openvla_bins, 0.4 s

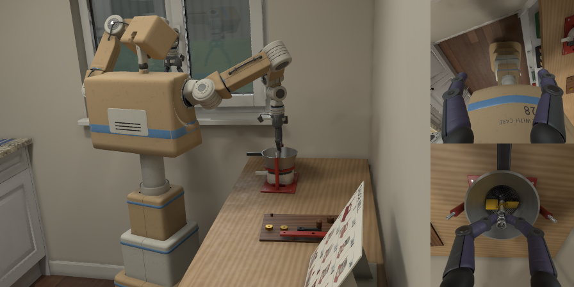R 277 12 2039, 9 96 28, 25 -30 92, 12, tips 0 -16 145, 0 13 146. L -184 -255 2158, 7 96 29, 87 8 -48, 126, tips 0 75 146, 0 -74 147. Base. Camera 783, -7 -96 -29

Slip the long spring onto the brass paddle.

129 152 136 128 128 128 0 128 128 128 128 128 128 128 128 128 128 128 128 255 128 128 128 128 128 128 128 128 128
